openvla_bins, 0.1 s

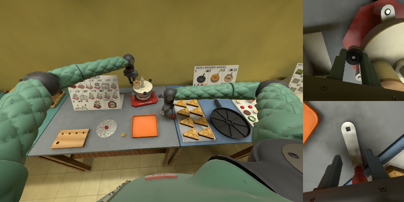R 125 93 832, 0 67 74, 52 -64 57, 45. L -173 -168 917, 0 67 74, 95 24 -21, 26. Base. Head -14 47. Camera 739, 0 -67 -74

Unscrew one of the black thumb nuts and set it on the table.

128 128 128 128 128 128 103 128 128 128 128 115 113 0 128 128 128 128 128
